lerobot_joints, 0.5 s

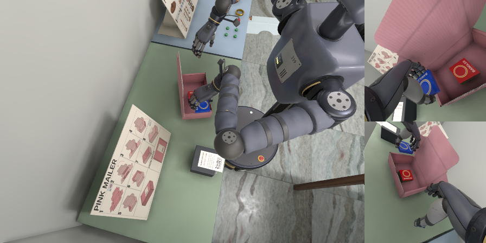R joints 40 89 -53 137 75 -45 8, 381 -261 178, 0 0 -100, 74 67 0, 83, tips 15 -2 124, 21 96 125, 4 96 126, -13 96 121, -27 95 107. L joints 83 18 -103 123 43 -100 105, 424 28 139, -1 14 -99, -100 -4 0, 67, tips 15 -4 125, 21 -86 125, 4 -87 125, -13 -86 122, -27 -84 109. Torso joints 690. Base. Camera 546 470 973, -3 -38 -92, -100 6 1
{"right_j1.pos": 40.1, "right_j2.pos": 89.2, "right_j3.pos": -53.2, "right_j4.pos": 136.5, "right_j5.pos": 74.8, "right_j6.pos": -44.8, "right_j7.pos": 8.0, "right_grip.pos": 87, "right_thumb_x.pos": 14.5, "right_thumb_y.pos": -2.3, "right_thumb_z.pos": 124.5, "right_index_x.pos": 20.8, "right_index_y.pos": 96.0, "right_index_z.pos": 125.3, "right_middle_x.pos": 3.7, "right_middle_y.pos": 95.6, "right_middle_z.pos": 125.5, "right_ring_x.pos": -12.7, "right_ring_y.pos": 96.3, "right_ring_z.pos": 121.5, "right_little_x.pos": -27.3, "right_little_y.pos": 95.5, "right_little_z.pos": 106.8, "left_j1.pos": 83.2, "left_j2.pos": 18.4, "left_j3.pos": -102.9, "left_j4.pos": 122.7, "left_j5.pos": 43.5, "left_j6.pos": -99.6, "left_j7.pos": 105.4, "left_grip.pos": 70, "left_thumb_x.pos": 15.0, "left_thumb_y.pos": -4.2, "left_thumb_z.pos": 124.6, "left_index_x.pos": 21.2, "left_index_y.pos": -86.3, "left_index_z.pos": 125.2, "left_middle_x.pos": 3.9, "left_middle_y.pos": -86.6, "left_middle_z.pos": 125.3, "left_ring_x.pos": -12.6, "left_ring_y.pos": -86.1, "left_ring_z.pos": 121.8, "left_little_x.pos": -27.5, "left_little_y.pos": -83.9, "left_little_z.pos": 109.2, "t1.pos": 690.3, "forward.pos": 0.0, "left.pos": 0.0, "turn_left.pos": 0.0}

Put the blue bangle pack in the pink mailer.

{"right_j1.pos": 40.2, "right_j2.pos": 89.1, "right_j3.pos": -53.2, "right_j4.pos": 136.6, "right_j5.pos": 74.8, "right_j6.pos": -45.0, "right_j7.pos": 8.1, "right_grip.pos": 86, "right_thumb_x.pos": 14.6, "right_thumb_y.pos": -1.4, "right_thumb_z.pos": 124.5, "right_index_x.pos": 20.8, "right_index_y.pos": 96.2, "right_index_z.pos": 125.3, "right_middle_x.pos": 3.7, "right_middle_y.pos": 95.1, "right_middle_z.pos": 125.5, "right_ring_x.pos": -12.7, "right_ring_y.pos": 96.5, "right_ring_z.pos": 121.5, "right_little_x.pos": -27.5, "right_little_y.pos": 96.4, "right_little_z.pos": 106.4, "left_j1.pos": 79.0, "left_j2.pos": 0.6, "left_j3.pos": -103.9, "left_j4.pos": 102.6, "left_j5.pos": 42.7, "left_j6.pos": -97.0, "left_j7.pos": 105.3, "left_grip.pos": 55, "left_thumb_x.pos": 14.6, "left_thumb_y.pos": -14.2, "left_thumb_z.pos": 124.7, "left_index_x.pos": 21.1, "left_index_y.pos": -81.3, "left_index_z.pos": 125.3, "left_middle_x.pos": 3.9, "left_middle_y.pos": -84.0, "left_middle_z.pos": 124.8, "left_ring_x.pos": -12.4, "left_ring_y.pos": -84.9, "left_ring_z.pos": 121.8, "left_little_x.pos": -27.5, "left_little_y.pos": -84.6, "left_little_z.pos": 109.1, "t1.pos": 690.2, "forward.pos": 0.0, "left.pos": 0.0, "turn_left.pos": 0.0}
